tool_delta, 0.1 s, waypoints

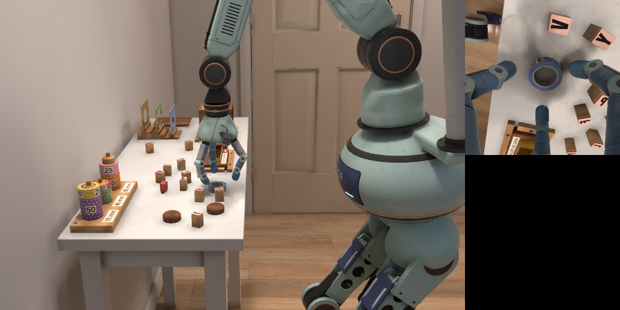R -44 458 1213, 0 100 1, -97 0 24, 67, tips 0 -41 147, 36 21 147, -36 20 146. Camera 501, -1 32 95, 100 2 0

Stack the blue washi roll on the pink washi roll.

R501499503500500500501i500500500m500501500
